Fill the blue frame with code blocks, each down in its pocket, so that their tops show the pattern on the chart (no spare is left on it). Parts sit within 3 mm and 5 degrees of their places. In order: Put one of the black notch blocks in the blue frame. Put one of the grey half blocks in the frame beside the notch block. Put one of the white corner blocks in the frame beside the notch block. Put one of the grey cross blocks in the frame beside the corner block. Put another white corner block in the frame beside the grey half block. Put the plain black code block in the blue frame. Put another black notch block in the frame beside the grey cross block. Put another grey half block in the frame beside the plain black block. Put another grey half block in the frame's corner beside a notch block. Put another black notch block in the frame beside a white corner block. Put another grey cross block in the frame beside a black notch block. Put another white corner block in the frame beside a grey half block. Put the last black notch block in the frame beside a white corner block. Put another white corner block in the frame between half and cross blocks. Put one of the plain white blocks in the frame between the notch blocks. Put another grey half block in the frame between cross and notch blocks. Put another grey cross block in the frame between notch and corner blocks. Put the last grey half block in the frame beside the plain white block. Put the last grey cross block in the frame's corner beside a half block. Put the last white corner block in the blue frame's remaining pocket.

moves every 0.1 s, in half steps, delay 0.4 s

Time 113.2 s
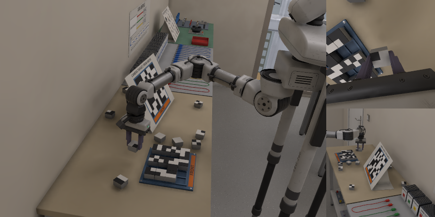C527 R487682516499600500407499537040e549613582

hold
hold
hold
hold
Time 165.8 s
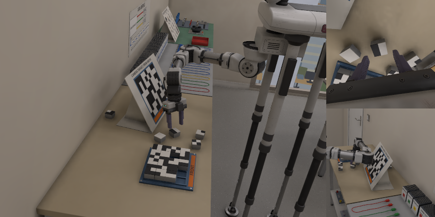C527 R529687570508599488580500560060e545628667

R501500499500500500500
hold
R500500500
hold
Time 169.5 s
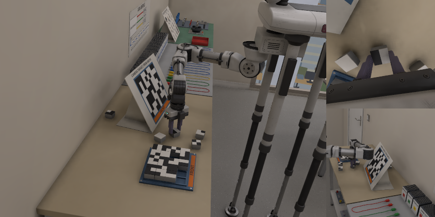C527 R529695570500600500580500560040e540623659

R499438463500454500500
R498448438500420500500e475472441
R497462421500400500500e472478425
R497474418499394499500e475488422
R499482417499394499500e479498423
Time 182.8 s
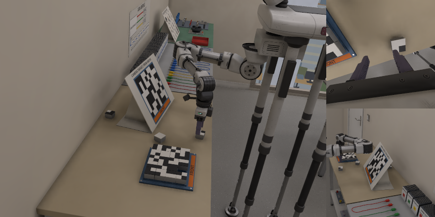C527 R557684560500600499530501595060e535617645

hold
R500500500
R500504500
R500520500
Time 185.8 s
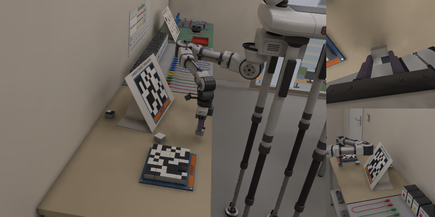C527 R558686562500600500530500595040e537618653

R448494359497490500500e503508374
R450498360497490500500e511512376
R454504367497490503500e520510382
R456510380497492503500e526514390
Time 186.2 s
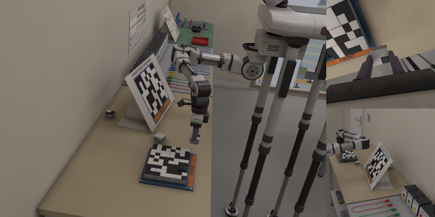C527 R548681534500600501524499597040e531616626

R466518411499494501500e525512414
R477520443499496501500
R489514473
R494504492
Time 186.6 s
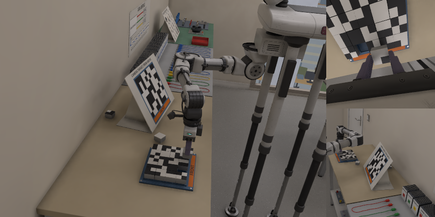C527 R538681507501600501517499599040e533618600

hold
hold
hold
hold
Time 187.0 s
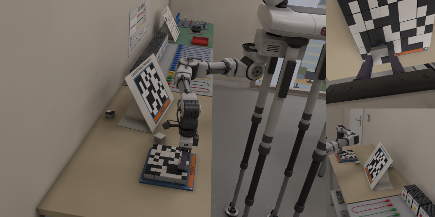C527 R534684496500600500514500599040e537620587

R503510500
R504520498
R504524498
R500522500
R500514500
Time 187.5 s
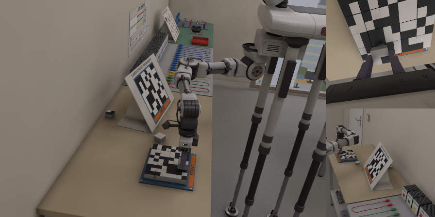C527 R534684496500600500515500599040e537620587

hold
hold
hold
R499510501
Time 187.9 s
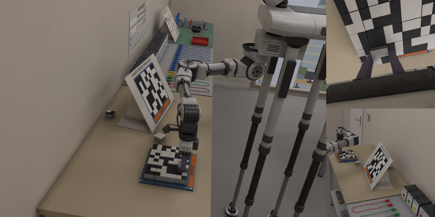C527 R535689496500600500515500599040e537623587

R496520502
R496520502
R499512499500500500515
R501506499
hold
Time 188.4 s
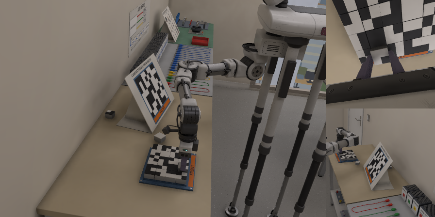C527 R535690496500600500515500599040e537623587

hold
hold
hold
R500474500
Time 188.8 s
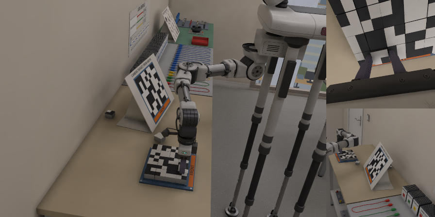C527 R534693496500600500515500599051e537625586

R500448500500500500540
R501422501500500500540e500454503
R501412501500500500540e502446504
R500406500500500500540
R500410500500500500540
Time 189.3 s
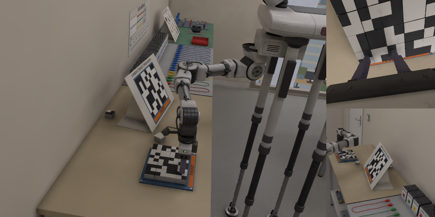C527 R534689496500600500515500599055e537625586

R501418501500500500540
R501432501
R500460500
hold
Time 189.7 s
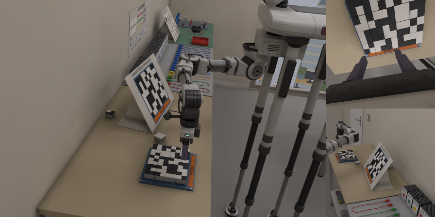C527 R534672496500600500515500599077e537615587

hold
R500502500
Re501492501
hold
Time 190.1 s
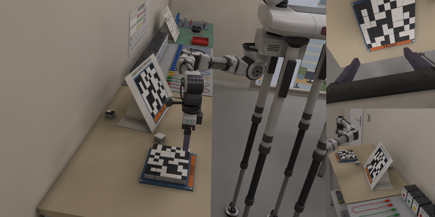C527 R534660496500600500515500599110e538609587

hold
hold
hold
hold
hold
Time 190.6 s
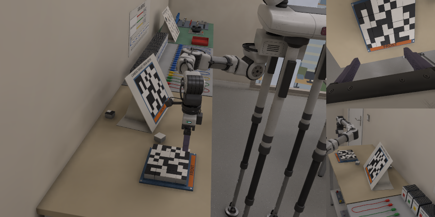C527 R534660496500600500515500599110e539608587

hold
hold
hold
hold
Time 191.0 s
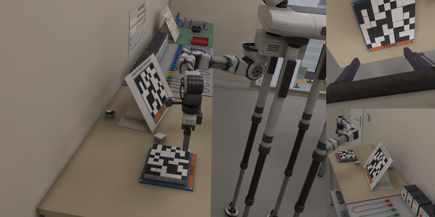C527 R534660496500600500515500599110e538608587

hold
hold
hold
hold
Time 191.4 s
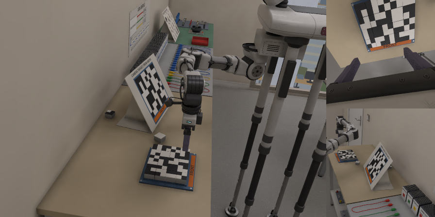C527 R534660496500600500515500599110e538608587

done
